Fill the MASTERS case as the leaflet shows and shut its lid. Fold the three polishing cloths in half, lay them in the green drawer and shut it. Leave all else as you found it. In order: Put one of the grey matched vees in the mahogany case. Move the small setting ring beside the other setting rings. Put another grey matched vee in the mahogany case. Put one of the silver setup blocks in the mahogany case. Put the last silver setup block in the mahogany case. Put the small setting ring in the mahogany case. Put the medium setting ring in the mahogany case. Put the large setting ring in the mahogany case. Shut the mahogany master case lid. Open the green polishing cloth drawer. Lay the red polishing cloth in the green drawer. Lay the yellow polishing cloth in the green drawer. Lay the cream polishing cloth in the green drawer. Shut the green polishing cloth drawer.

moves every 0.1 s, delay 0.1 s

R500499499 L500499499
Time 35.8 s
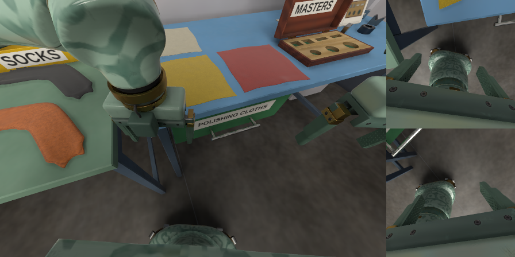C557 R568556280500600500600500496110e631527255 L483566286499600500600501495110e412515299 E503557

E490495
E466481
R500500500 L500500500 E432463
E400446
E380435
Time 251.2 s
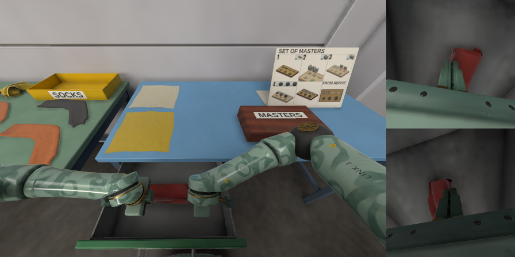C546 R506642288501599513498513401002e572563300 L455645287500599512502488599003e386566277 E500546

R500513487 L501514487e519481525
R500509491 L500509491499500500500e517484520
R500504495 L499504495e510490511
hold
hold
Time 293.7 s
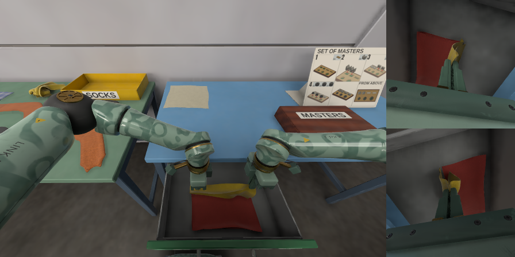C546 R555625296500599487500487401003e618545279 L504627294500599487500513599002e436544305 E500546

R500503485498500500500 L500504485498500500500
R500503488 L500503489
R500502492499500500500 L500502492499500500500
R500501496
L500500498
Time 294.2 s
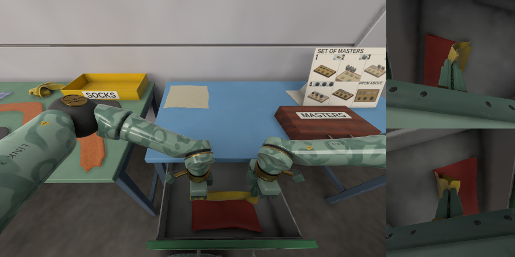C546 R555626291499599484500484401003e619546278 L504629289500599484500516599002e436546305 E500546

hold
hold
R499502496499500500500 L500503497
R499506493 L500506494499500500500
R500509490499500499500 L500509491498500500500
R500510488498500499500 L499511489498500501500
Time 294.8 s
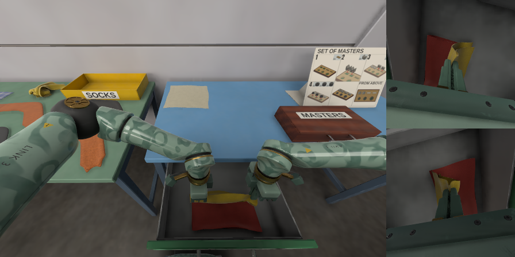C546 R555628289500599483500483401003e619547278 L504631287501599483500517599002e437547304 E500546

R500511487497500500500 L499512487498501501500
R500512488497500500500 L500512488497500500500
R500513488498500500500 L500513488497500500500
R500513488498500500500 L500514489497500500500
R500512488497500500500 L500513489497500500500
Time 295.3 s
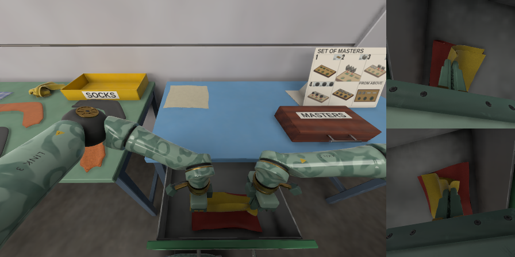C546 R555636282500598478500478402003e618552278 L504639280500598478500522598002e439554303 E500546

R500512489497500500500 L500513489498500500500
R500513488497500500500 L500513488498500500500
R500513488497500500500 L500513488497500499500
R500513488497500500500 L500513489497500499500
R500512489498500500500 L500513490497500500500
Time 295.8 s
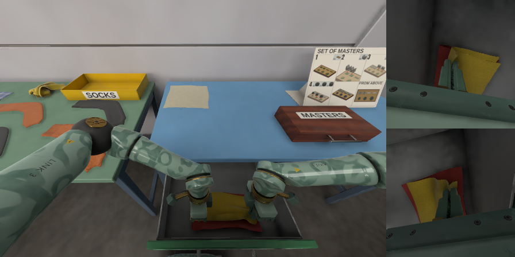C546 R555643277500596473500473404003e617556278 L504645275500596474501526596002e439559302 E500546

R500510491498500500500 L500510491
R500506494 L500506494499500500500
R500503497 L500503496499500500500
hold
hold
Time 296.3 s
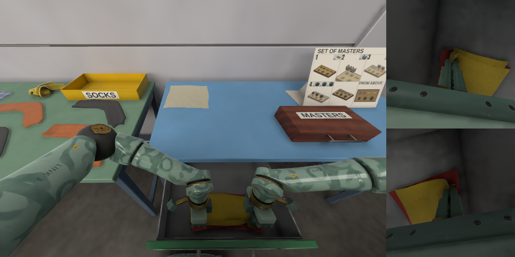C546 R555647273501596471500471404003e617559277 L504649271500596471501529596002e440564301 E500546

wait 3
R500499499500500500521 L500499500500500500522
hold
L500500500
R500500500
R500499500500500500510 L500499499500500500510
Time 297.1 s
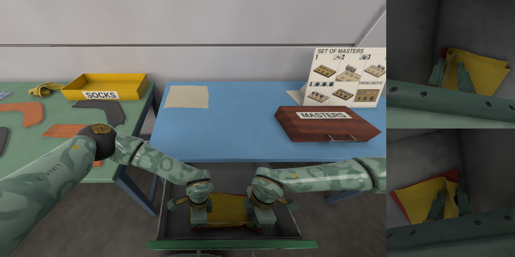C546 R555647273501596471500471404024e617559277 L504649271500596471501529596024e440564301 E500546

R500498500 L500498499
L500498500
hold
hold
hold
R500489501501500500508 L499489501501499500508
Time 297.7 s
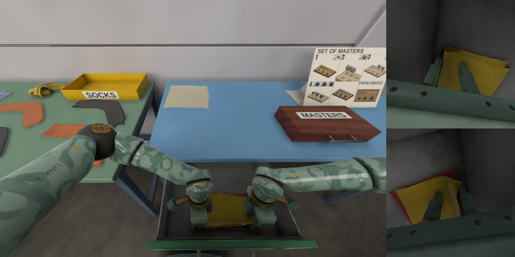C546 R555646273501596471500471404034e617559277 L504649271500596471501529596034e440563301 E500546

R501478504501500500510 L498477504502499500510
R501468509503500501500 L498467508503500500500
R501462514505500500500 L497461513504500500500
R498460518505500500500 L497459518505500500500
R495461521505500500500 L495460521506500500500
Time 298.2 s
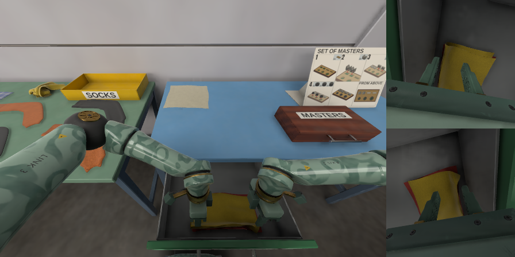C546 R555631278500597476500476403044e621549276 L503634276500597476500524597044e436550304 E500546

R494462524505500500500e498476506 L494461522506500500500
R494463524505500500495 L494462523506500500494
R493463525506500500500 L493462524505500501500
R492463525506500499495 L492462524505500501493
R490465526505499499500 L490463525505500500500
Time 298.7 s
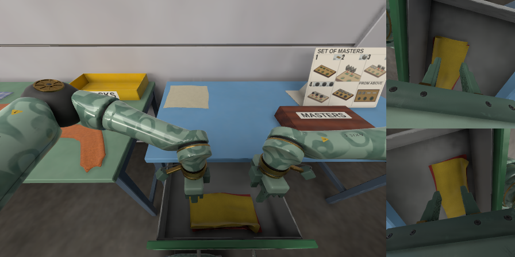C546 R552610291499599487500487401034e619537279 L500612290500599487499513599033e430533304 E500546

R489467528505499500496 L488466527506500500495
R487471531506500500500 L487471531507500500500
R486476535507500500495 L485477535507500500496
R484483538507499500500 L483484539507499501500
R481488541508500500496 L481489541508499501496
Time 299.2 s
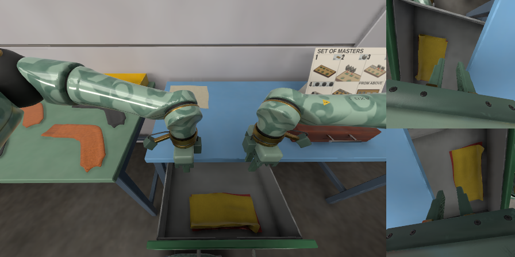C546 R545594308500600497501497400025e611529286 L492597307500600498499502600024e421521301 E500546

R480491542508500500500 L480491542508500500500
R480493541508500500497 L480492541508500500496
R480494541508500500500 L480493541508500500500
R480495541508500500496 L480494541508500500496
R480495542508500501500 L481495543508500500500
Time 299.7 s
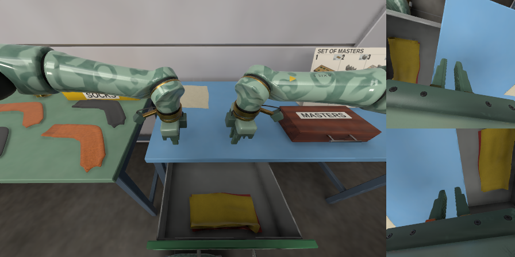C546 R535590328500600509501509400018e601527293 L483593327500599511498489599016e416519299 E500546

R481496543508500501496 L482496544508500500497
R483498543509500500500 L484497543508500500500
R484499544510499501500 L485498544509500499500
R485501545510499502500 L487500545511501497500
R487503546512499504500 L489502546512501496500
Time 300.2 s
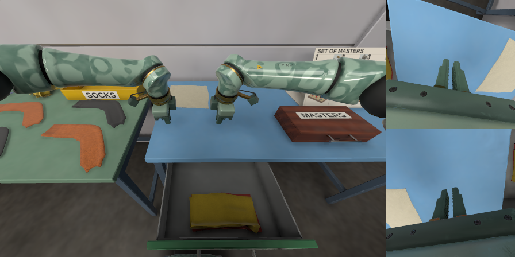C546 R525588352499597524501524403009e587528300 L473591351500597525499475597009e413520298 E500546

R488505546512498504500 L490504546512501496500
R489506545512498504497 L492505546512502497503
R489508546513498504500 L493507547512502497503
R491510546513498504495 L493509546512501496488
R492512546513498504500 L495510546512501495500
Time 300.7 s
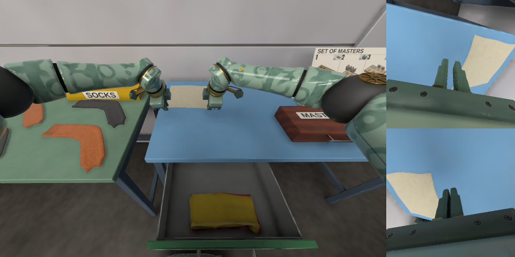C546 R518590377492590543502543410003e576535304 L467594377507589544500456590012e414529300 E500546

R493513545513499504500 L497512546512502496500
R496516543512499503500 L498515544512501497500
R498519540510499502500 L499518540510500498500
R499518530508499501500 L501517530507500499500
R501514519506500500500 L502514519505500500500
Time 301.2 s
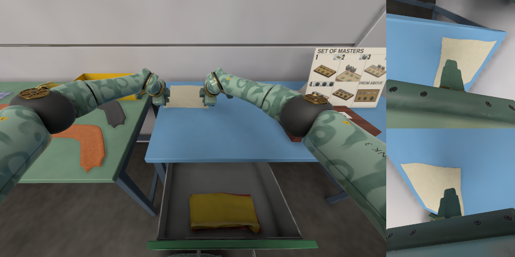C546 R515598400485579559501560420000e558547305 L465602401513579560499439579000e426543303 E500546

R502507510 L502507509
R501503503
L501499500
hold
hold
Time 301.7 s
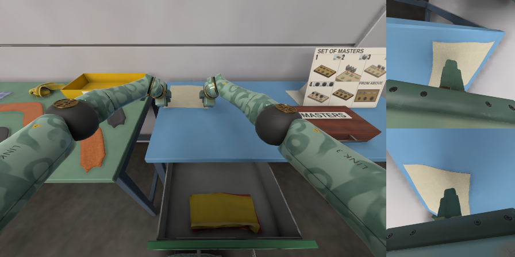C546 R516603406485576563501564423000e548551303 L465605406513576563499436577000e433548304 E500546

hold
hold
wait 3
R500503499 L500504500
R500508498 L500509501501500500500
R500510498501500500500 L500511501
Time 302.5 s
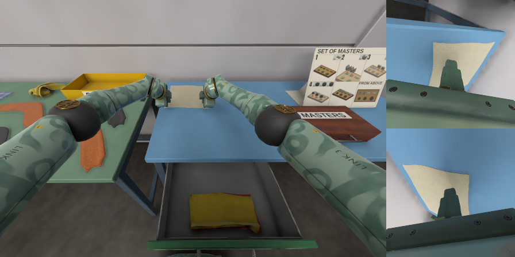C546 R515604405485576563501564423000e547552303 L465608406513576564499436577000e435550304 E500546

R501510499 L499509502
L500506501
R499501499
R500499499
hold
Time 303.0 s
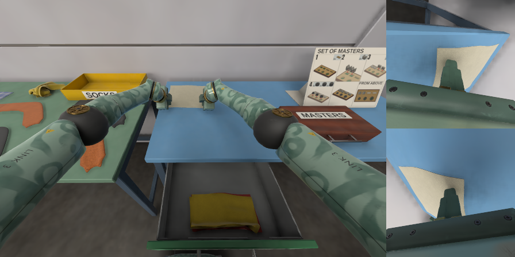C546 R515607405485576564501564424000e547554303 L465611407513576564499436576000e437552304 E500546

hold
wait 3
L499498500
hold
L500499499
hold
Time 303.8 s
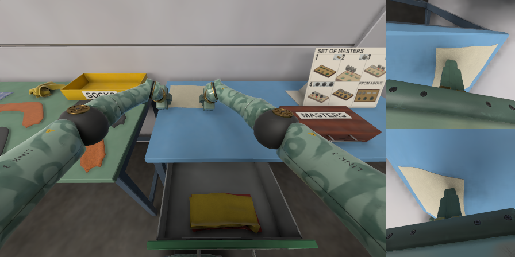C546 R516607405485576564501564424000e548554303 L465610407513576564499436576000e437552304 E500546

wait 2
R500500499 L500500499
R500501499 L500501499
R500502500 L500502500
R500502500
R500502499 L500501499
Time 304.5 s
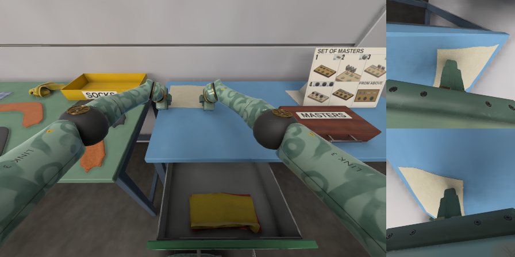C546 R516608405485576564501565424000e546554302 L465611407513576564499435576000e438553304 E500546

R500502496499500500500 L500502496499500500500
R500503489498500500500 L501501490498500500500
R501503481496501500500 L501502481496500501500
R501503473494501499500 L501502474494500501500
R501503469493501499500 L501502470493499501500
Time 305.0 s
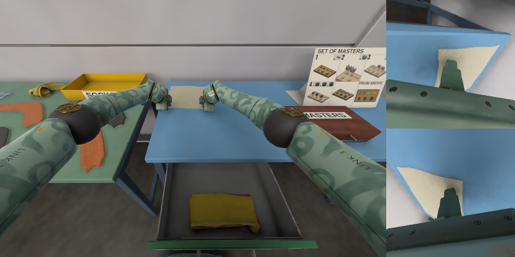C546 R516608402486577563501563423000e556553304 L465611403513577563499437578000e431550304 E500546

R502503468492501499500 L501502469493499501500
R502503468492501499500 L501502469493500501500
R502503468492501499500 L501503469493500501500
R501503468492501499500 L502503469492499501500
R502503469493500499500 L502503468492499501500
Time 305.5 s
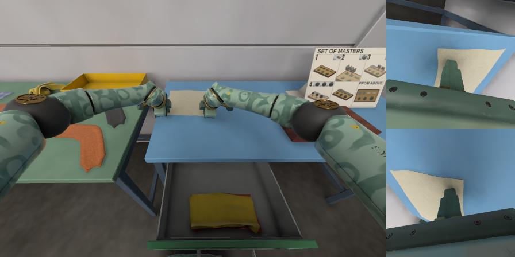C546 R516608387489583554501555416000e570548304 L466611388511583555500445584000e419543302 E500546

R502503469492500499500 L501503468492500501500
R502503468492501499500 L501502468492500501500
R501503468492501499500 L501503469492499501500
R502503468492501499500 L501503469492499501500
R502503468492501498500 L502503468492500501500
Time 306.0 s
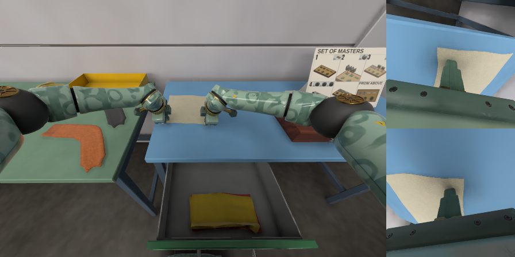C546 R517608371490589545501545411000e578544303 L466611373508589545499455589000e412539300 E500546

R502503468492501498500 L501502468492500501500
R501503468492500499500 L501502468492499501500
R502502468492500499500 L501502468492499501500
R502502468492501498500 L501502469492500502500
R502502468492501498500 L501502469492500502500
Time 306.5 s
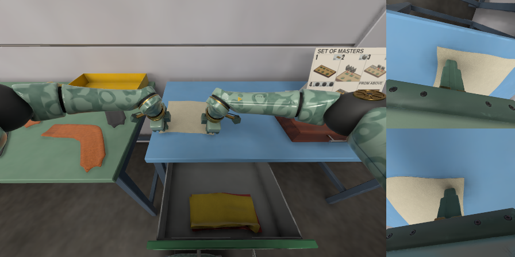C546 R518609354493594532501533405000e583541302 L467612356506594532499468595000e407534298 E500546

R502502469492500499500 L501502469492499501500
R502502469492500499500 L501502468492499501500
R501502469492501498500 L501502469493500501500
R501502468492501498500 L501502468493500501500
R502502472493500499500 L501502472493500502500
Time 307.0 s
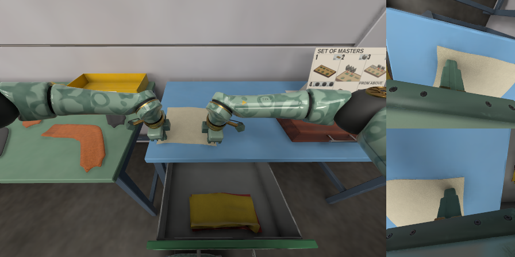C546 R518609340495598521501521402000e586539301 L468612342504597522499478598000e405533297 E500546

R502502479495500499500 L501502479494500501500
R501502486497500499500 L500502486
hold
hold
hold
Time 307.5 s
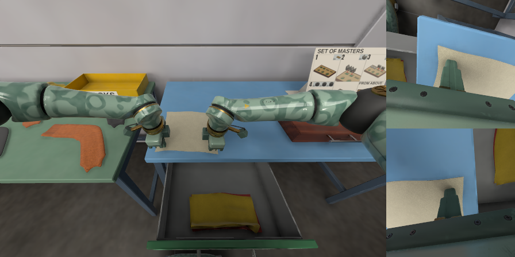C546 R518610331497599515501515401000e587539300 L468612333503599515500485599000e404532296 E500546

R500495498 L500495498499500501500
R501489498499500500510 L500489498499500501510
R501484501498501500500 L500484500498500500500
R501485504497502499514 L500485503497501500514
R501489512496502499500 L501490511495501501500
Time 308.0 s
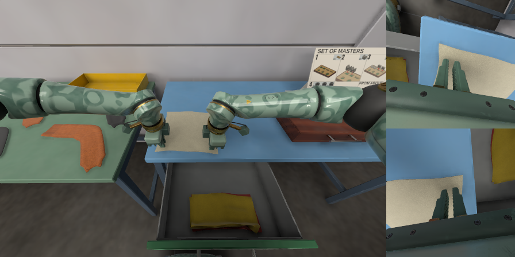C546 R519605331497599513500513401022e587535301 L468607333503599513500487599022e404529296 E500546

R502494519495502499510 L501494518495502501510
R503498524495502499500 L502497523495502501500
R503498526496502499508 L501498525496501501508
R503499526497501499500 L501498526497501501500
R503499526497501499507 L501499526497501501507
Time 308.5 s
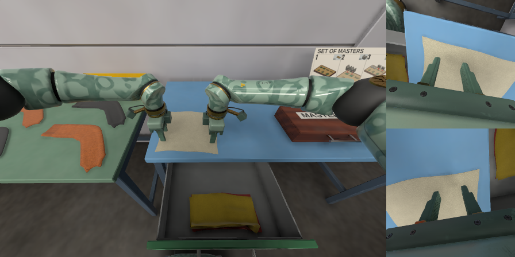C546 R520602343499600504497504400042e580535303 L468605344501600504502496600042e413529300 E500546

R503500526498501500500 L501500525497501501500
R502500525498501500503 L501500525498501501503
R502499520 L501499520
R501499513500501499500 L501499513500500500500
R501499506 L501499506
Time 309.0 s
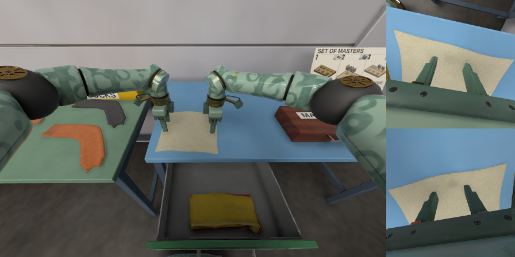C546 R521602355500600499495499400052e571536304 L469605356499600499504501600052e424532303 E500546

R500499502500500500500
R500499500
hold
R500501499 L499501500
R500506501 L499506501500501500500
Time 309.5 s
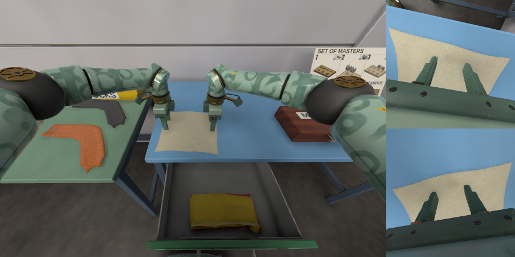C546 R521602356500600499495499400052e570536304 L469605358499600499504501600052e425532303 E500546

R500512502501500500500 L499512501
R500515503 L499515502
R500514503 L499514502501500500500
R500508501 L500507501
L500502499
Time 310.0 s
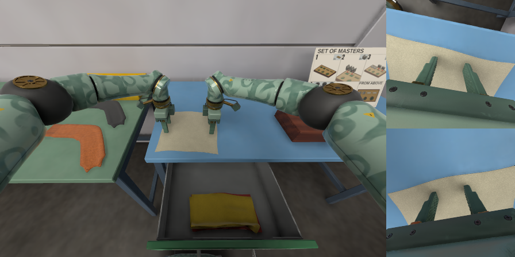C546 R521609358500600500495500400052e569540305 L469611359499600500505501600052e426536303 E500546

hold
hold
hold
R500500500 L500501499
R500501500 L500502499
R500502499 L500502500
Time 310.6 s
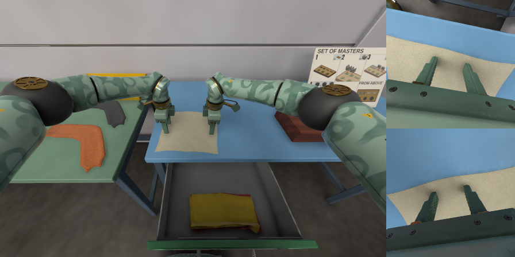C546 R521609358500600500495500400052e568540305 L469612358499600500505500600052e425536304 E500546

R500502499 L500502500
R500502499 L500502500
R500503499
hold
R500503499500500500493 L500503500500500500494
hold
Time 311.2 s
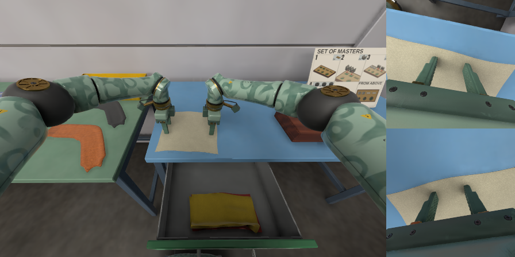C546 R521610358500600500495500400052e568541305 L469613359499600500505500600052e426537304 E500546

R500502500
L500502500
R500502500500500500495 L500502499500500499495
hold
R501502500500500500494 L500502500500500500494
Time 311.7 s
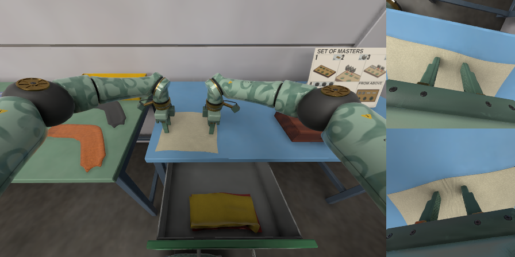C546 R521610358500600500495500400042e569541305 L469612359500600500505500600042e425537304 E500546

hold
R501502500500500500495 L500503500500500500495
hold
R500503500500500500494 L500502500500500500494
hold
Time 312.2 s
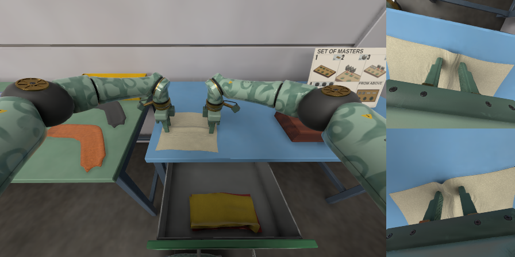C546 R521610358500600500495500400032e569541305 L469613359500600500505500600033e425537304 E500546

R500502500500500500495 L500502500500500500495
L500503500
R501502500500500500494 L500503500500500500494
hold
R501503501500500500494 L500502500500501500494
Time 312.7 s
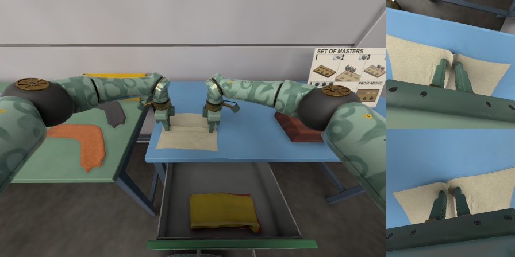C546 R521610358500600501495501400018e569541305 L469613359500600500505500600018e425537304 E500546

hold
R500502500500500500493 L500502500500500500494
R500502500500500500493 L500503500500500500494
L500503500500500500495
R501503500
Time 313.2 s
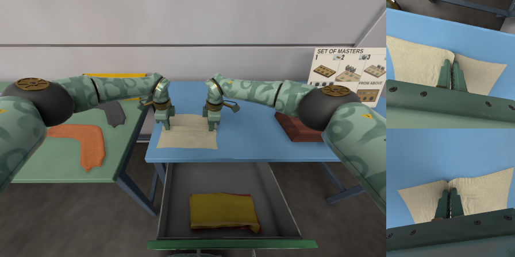C546 R521610358500600501495501400004e569541305 L469613359499600500505500600003e426537304 E500546

L500502500
hold
hold
L500503500
R501502500
hold
hold
R501503500 L500502500
hold
hold
L500503500
hold
R501502500
hold
R501503500 L500502500
hold
hold
L500503500
hold
hold
hold
hold
L500502500
R501502500
L500503500
R501503500
hold
L500502500
hold
L500503500
hold
R501502500
hold
R501503500
L500502500
hold
hold
L500503500
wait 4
L500502500
hold
R501502500 L500503500
hold
hold
R501503500
L500502500
hold
hold
R500499500 L500499500
R500495500 L500495500
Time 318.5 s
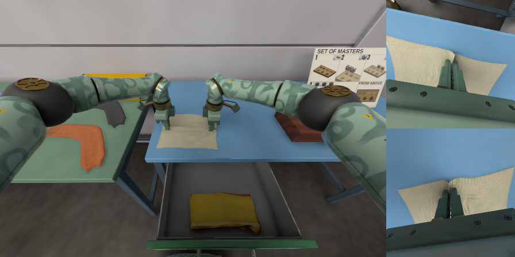C546 R521609358500600500496500400003e569541305 L469612359499600500505500600003e425536304 E500546

R500490500 L500489499
R500486499500500500495 L501485499
R500487499 L501487499
R500491500 L500491499
R500496500 L500496499
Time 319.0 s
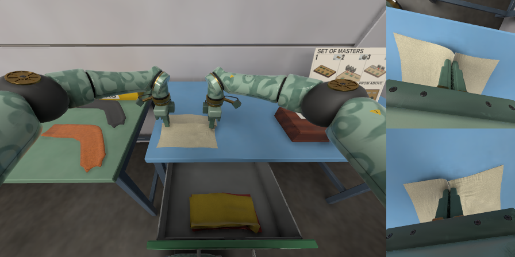C546 R521604358500600500496500400002e569538305 L469607359500600500505500600003e425533303 E500546

hold
hold
hold
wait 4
R500493499 L500494499
R500487499 L500487499
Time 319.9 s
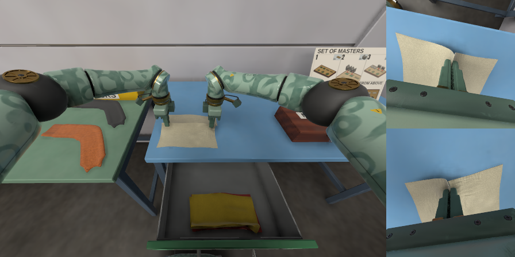C546 R521604358500600500496500400002e569537305 L469606358499600500505500600003e425533303 E500546

R500480499 L500480499
R500476499 L500476499
R500474499500500499500 L499474499
R500473499 L500473499
R500474498 L501474498
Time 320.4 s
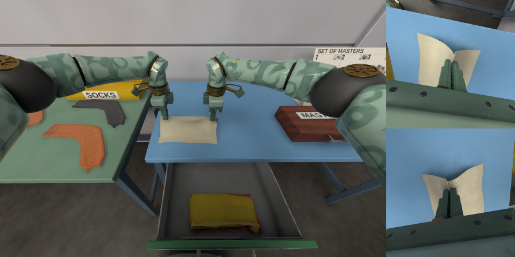C546 R521592358500600500496500400002e569531304 L469595358500600500505500600003e424527302 E500546

R501474497 L501474496
R502475494 L502475493
R503476492 L503476492
R503481492 L503481493
R502487495 L502487494499501500500
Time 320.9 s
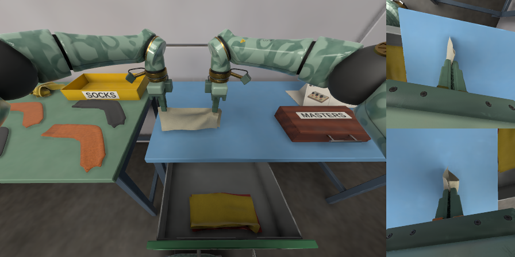C546 R522579355500600501496501400002e571522303 L470581356500600500505500600003e423519301 E500546

R501493497 L500494496
hold
L500499500
hold
hold
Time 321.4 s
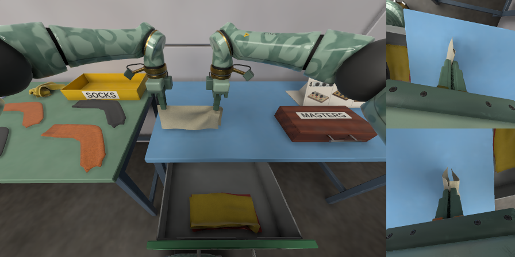C546 R522576354500600500496500400002e572520302 L470579355500600500505500600003e423517300 E500546

L500500499
hold
hold
hold
hold
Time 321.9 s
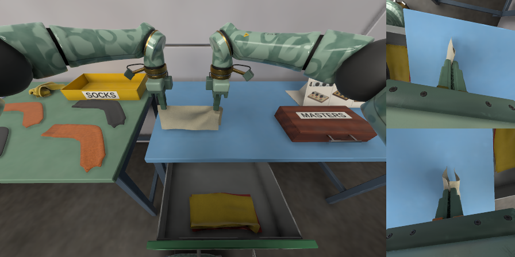C546 R522576354500600500496500400002e572520302 L470579355500600500505500600003e423517300 E500546

hold
L500499499
hold
hold
hold
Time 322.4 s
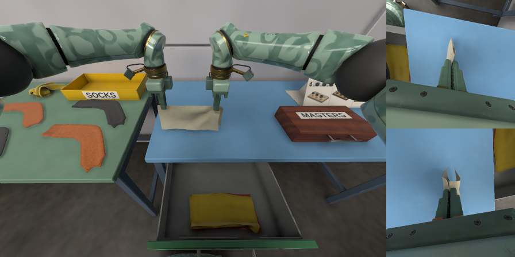C546 R522576354500600500496500400002e572520302 L470579355500600500505500600003e423517300 E500546

hold
hold
hold
hold
hold
